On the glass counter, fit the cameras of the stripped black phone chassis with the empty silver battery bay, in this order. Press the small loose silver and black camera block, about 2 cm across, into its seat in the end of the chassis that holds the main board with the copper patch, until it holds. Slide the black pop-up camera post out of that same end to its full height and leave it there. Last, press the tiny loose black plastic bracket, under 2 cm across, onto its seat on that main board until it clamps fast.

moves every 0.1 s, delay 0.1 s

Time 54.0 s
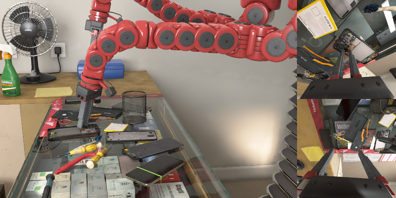C516 R448555566479598499505500400080e507502581 L448599513475596514451500413013e514525506

L502493500
L502492500
hold
hold
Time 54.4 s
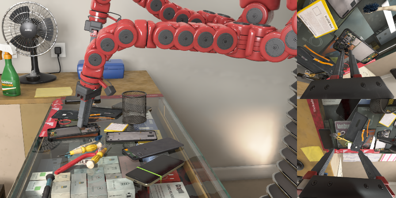C516 R448555566479598499505500400080e507502581 L448598513476596514451501413013e514523507

hold
hold
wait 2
L503497499
hold
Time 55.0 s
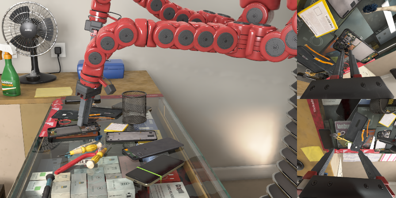C516 R448555566479598499505500400080e507502581 L448597513476596514451501413013e514523507

hold
hold
hold
L501501499
L501502499
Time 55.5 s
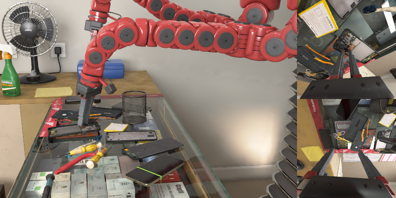C516 R448555566479598499505500400080e507502581 L448597513476596514451501413013e514523507

L501504500
L502503500
L502502500
L502500499500500500510
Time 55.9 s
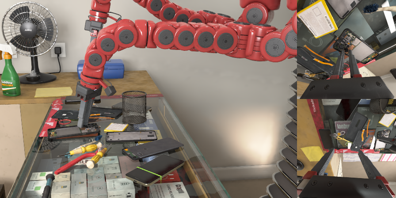C516 R448555566479598499505500400080e507502581 L448599513476596514451501413013e514524506

L502499500500500500506
hold
L502499499
L502498499
